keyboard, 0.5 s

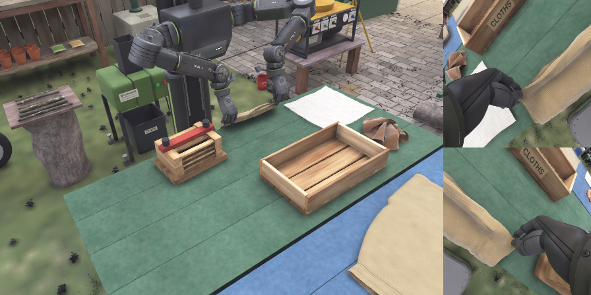R -23 796 1243, -19 95 26, 55 32 -77, 0, tips 16 44 100, 20 54 107, 3 42 103, -10 41 102, -23 43 92. L 184 795 1375, -16 95 28, -46 -32 83, 0, tips 17 -46 100, 18 -54 106, 4 -37 100, -10 -41 102, -24 -43 92. Base. Camera 858, -4 60 80, 100 6 0

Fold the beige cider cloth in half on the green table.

R> d24 f14 s33 i1 e1 j1 L> d23 f14 s32 i1 q1
